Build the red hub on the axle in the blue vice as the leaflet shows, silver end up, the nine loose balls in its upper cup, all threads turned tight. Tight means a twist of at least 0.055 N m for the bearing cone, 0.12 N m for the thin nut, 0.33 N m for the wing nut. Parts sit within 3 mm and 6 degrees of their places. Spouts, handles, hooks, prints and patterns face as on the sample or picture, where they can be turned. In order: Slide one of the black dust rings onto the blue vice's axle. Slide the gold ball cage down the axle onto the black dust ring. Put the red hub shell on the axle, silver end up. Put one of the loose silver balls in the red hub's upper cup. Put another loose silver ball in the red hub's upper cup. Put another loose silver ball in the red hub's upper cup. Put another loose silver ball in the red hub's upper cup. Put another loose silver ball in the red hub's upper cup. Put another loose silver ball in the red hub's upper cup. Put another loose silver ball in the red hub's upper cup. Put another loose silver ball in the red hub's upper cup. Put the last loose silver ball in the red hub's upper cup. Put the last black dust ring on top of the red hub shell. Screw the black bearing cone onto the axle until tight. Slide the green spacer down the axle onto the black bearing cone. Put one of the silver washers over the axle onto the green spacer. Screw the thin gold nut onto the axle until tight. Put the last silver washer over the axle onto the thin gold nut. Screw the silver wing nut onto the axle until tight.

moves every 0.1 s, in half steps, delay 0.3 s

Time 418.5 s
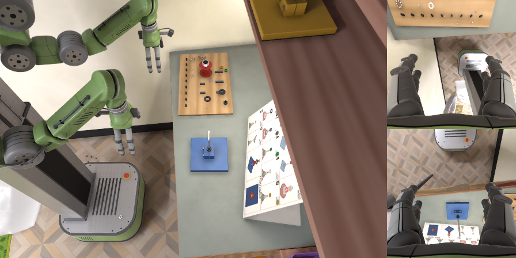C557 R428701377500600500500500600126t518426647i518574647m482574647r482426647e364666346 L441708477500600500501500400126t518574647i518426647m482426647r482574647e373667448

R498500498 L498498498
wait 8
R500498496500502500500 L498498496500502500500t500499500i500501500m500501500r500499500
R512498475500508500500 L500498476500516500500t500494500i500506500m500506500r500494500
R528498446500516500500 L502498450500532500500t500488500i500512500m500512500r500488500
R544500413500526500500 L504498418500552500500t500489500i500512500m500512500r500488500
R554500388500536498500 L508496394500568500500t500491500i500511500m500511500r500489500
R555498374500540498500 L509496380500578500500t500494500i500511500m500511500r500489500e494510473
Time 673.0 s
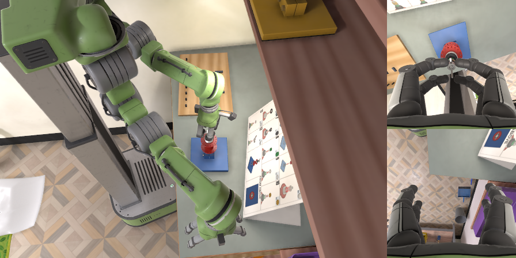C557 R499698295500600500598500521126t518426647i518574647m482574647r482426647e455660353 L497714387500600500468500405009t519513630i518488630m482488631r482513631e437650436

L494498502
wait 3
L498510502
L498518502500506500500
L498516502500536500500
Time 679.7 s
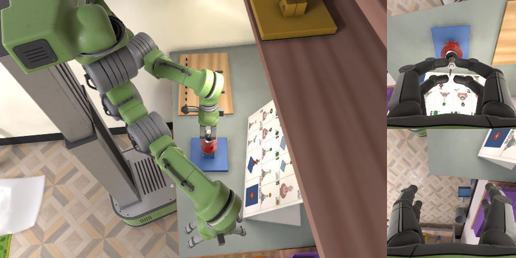C557 R499698295500600500598500521126t518426647i518574647m482574647r482426647e455660353 L496714387500600500499500600009t519513630i518488631m482488631r482512630e437661436

L496498502498382500500
L496498502498382498500
L496498502500382498500
L496498502500380500500
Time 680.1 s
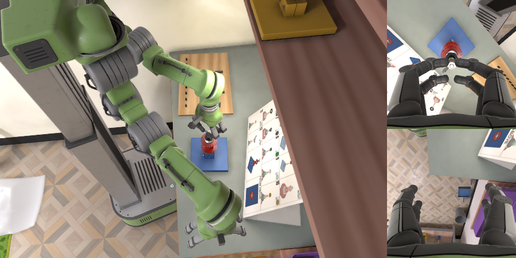C557 R499698295500600500598500521126t518426647i518574647m482574647r482426647e455660353 L496714387500600501423499564009t519513630i518488630m482488631r482513630e437655436

L498498502500380500500
L498498502500380500500
L496500500500384500500
L496502500500396500500
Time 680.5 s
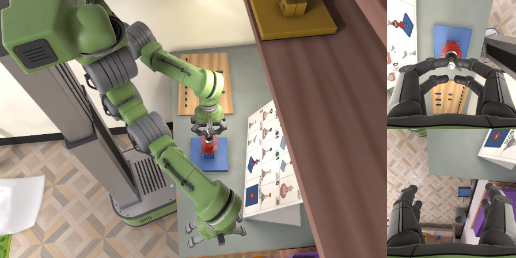C557 R499698295500600500598500521126t518426647i518574647m482574647r482426647e455660353 L496714387500600500402500482009t519513630i518488630m482488631r482513630e437651437

L496504502500414498500
L498502502500450498500
hold
L498498502500498500500
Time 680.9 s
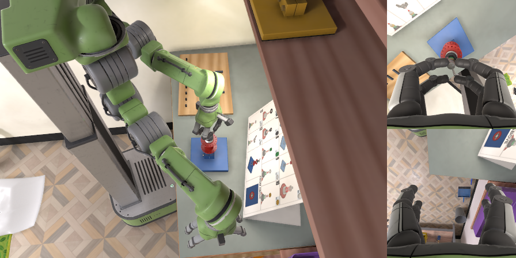C557 R499698295500600500598500521126t518426647i518574647m482574647r482426647e455660353 L496714386499600500448500415009t519513630i518488630m482488631r482513630e437650436

hold
L496500502
L496510502
L496518502500506500500
L498516502500536500500
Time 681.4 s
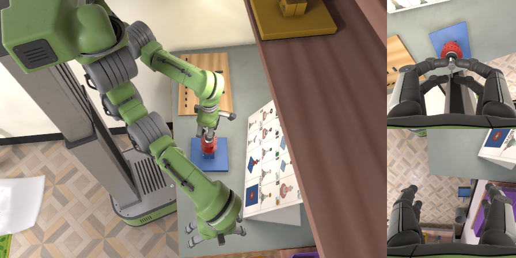C557 R499698295500600500598500521126t518426647i518574647m482574647r482426647e455660353 L496714387500600500468500405009t519513630i518488630m482488631r482513630e437650436

L498506502498572500500
L498502502498598500500
L498500502500612500500
L496500502500618500500i500499500
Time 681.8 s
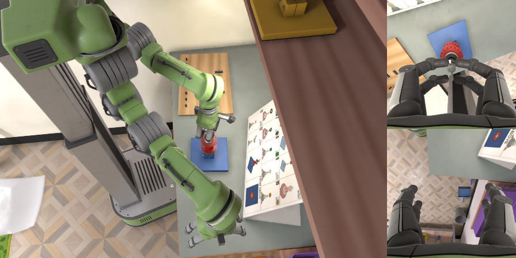C557 R499698295500600500598500521126t518426647i518574647m482574647r482426647e455660353 L496717387500600501458500409009t519513630i518488630m482488631r482513630e437652436

L496500500500618500500
L498500500500618500500r500499501
L498500502500618500500i500501500
L498498502500620500500
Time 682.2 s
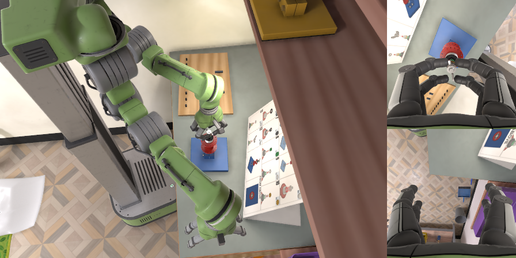C557 R499698295500600500598500521126t518426647i518574647m482574647r482426647e455660353 L496718387500600500411500455010t519513630i518487630m482488631r482513630e437656437

L498498502500620500500
L498500500500618500500i500502500
L498500500500618500500r500499499
L498498500500618500500
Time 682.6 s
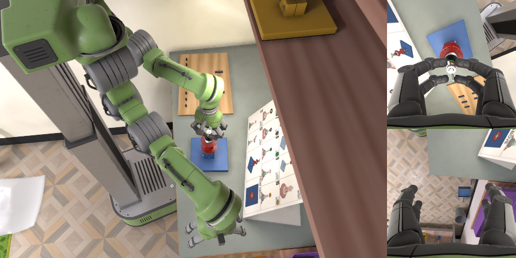C557 R499698295500600500598500521126t518426647i518574647m482574647r482426647e455660353 L496718387500600500413500550011t519513630i518486631m482488631r482513631e437660436

L498498502500616500500r500498499
L496498502500608500500r500498499
L496496502500590500500
L498486502500550500500
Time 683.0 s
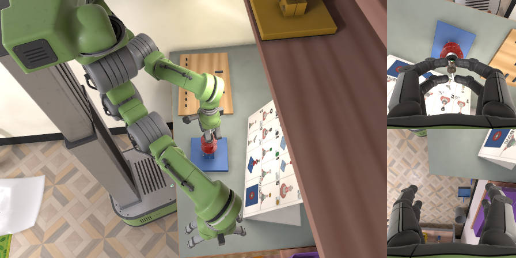C557 R499698295500600500598500521126t518426647i518574647m482574647r482426647e455660353 L497718387500600500482500598010t519513630i518487631m482488631r482513631e438663436

L498476502500506500500i500501499
L498478500500462500500
L496488502500430500500
L496496502500404500500r500501500
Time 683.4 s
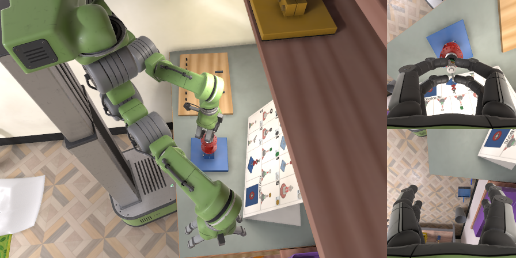C557 R499698295500600500598500521126t518426647i518574647m482574647r482426647e455660353 L496717387500600500543500590010t519513630i518487631m482488631r482513631e438665436

L496498502500390498500i500499500
L498498502500384498500
L498498502498382500500
L498498502498380500500
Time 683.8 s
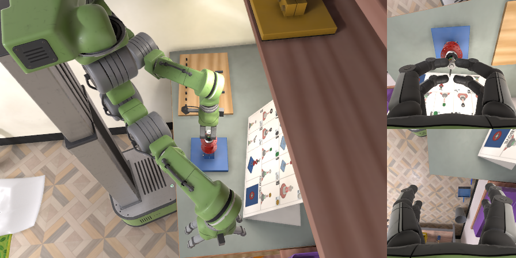C557 R499698295500600500598500521126t518426647i518574647m482574647r482426647e455660353 L496714387500600500499500600009t519513630i518488630m482488631r482512630e438661436

L496500502500380500500
L496498502500380500500
L496498502500382500500
L496498502500382500500
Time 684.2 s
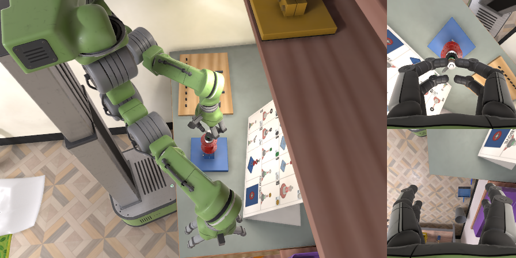C557 R499698295500600500598500521126t518426647i518574647m482574647r482426647e455660353 L497714387500600500431500572010t519513630i518487630m482488631r482513631e437656437

L496498500500382500500
L498498500500380498500
L498500502500384498500
L496500502500396500500
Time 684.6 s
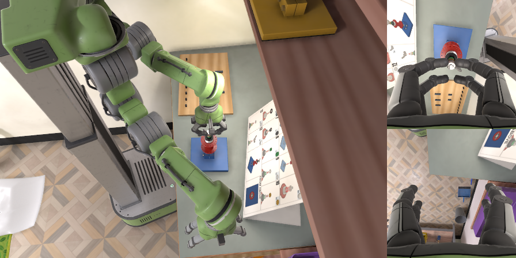C557 R499698295500600500598500521126t518426647i518574647m482574647r482426647e455660353 L496714387500600500402500482010t519513630i518487630m482488631r482513631e437651437

L496502502500414500500
L498502502500450500500
Le500550498
hold
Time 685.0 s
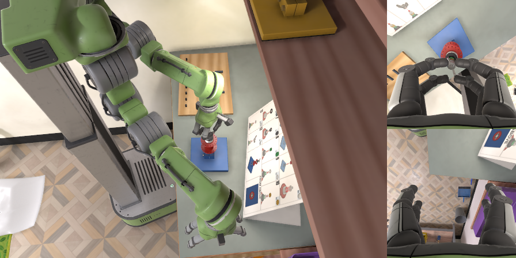C557 R499698295500600500598500521126t518426647i518574647m482574647r482426647e455660353 L496714387500600500448500415010t519513630i518487630m482488631r482513631e437650437

hold
L496510502500490498500
L496520502500484498500t500497500i500503500m500503500r500497500
L496516502500508500500t500495500i500505500m500505500r500495500
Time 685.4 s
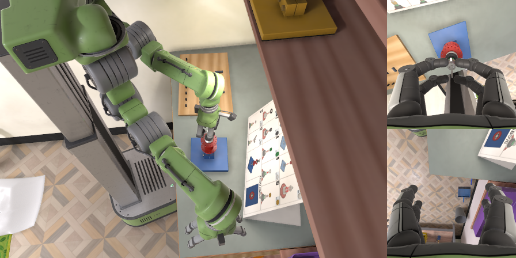C557 R499698295500600500598500521126t518426647i518574647m482574647r482426647e455660353 L496715387500600500468500405010t519513630i518487630m482488631r482513631e437651436

L498504502500538500500m500505500
L498500502500552500500t500496501i500505500m500505500r500495500
L498500502500554500500t500497501i500499500m500505500r500500499
L498500502500554500500t500500499i500503498m500503498r500496498
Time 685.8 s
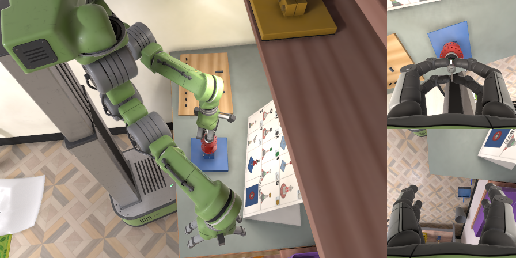C557 R499698295500600500598500521126t518426647i518574647m482574647r482426647e455660353 L496718387500600500466500406004t519509630i518490631m482491631r482510631e437652437

L498500502500554500500t500495496i500511493m500510493r500489493
L496500502500554500500t500491492i500519487m500516487r500481487
L496498500500554500500t500489492i500519487m500518487r500480486
L496498500498554500500m500518487
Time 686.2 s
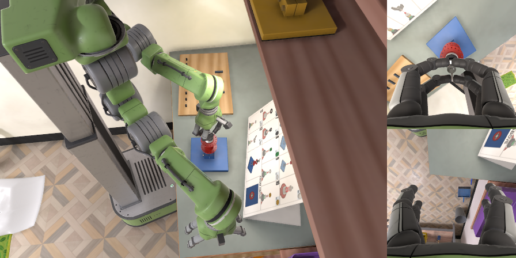C557 R499698295500600500598500521126t518426647i518574647m482574647r482426647e455660353 L496718387500600500436500423001t519507631i518490631m482494631r482510631e437654437

L496498500498554500500i500518488
L496498500500554500500
L496498500500556500500
L496498500500556500500
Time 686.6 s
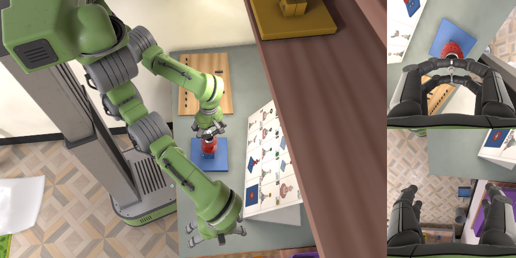C557 R499698295500600500598500521126t518426647i518574647m482574647r482426647e455660353 L496718387500600500409500459000t519507630i518492630m482493630r482508630e437655437

L496498500500554500500
L496498500500554500500
L496498500500554500500
L496498500500554500500
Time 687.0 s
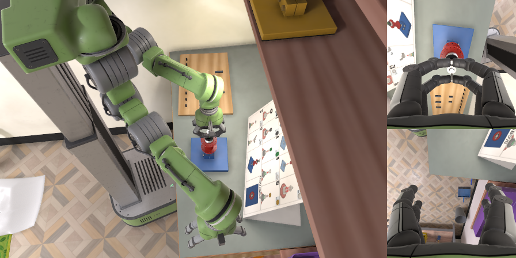C557 R499698295500600500598500521126t518426647i518574647m482574647r482426647e455660353 L496718387500600500400500498000t519507630i518492630m482493630r482508630e437657437

L496498500500554500500
L496498500500554500500
L496498500500554500500
L496498500500554500500
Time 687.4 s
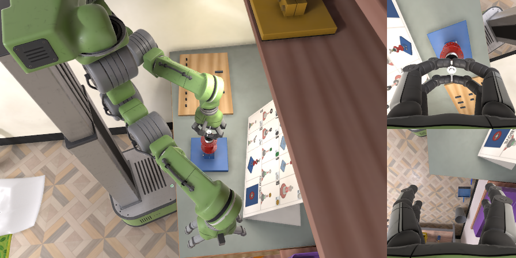C557 R499698295500600500598500521126t518426647i518574647m482574647r482426647e455660353 L497718387500600500407500538000t519507630i518492630m482494630r482508630e437659437

L496498500500554500500
L496498500500554500500
L496498502500554500500
L496498502500554500500
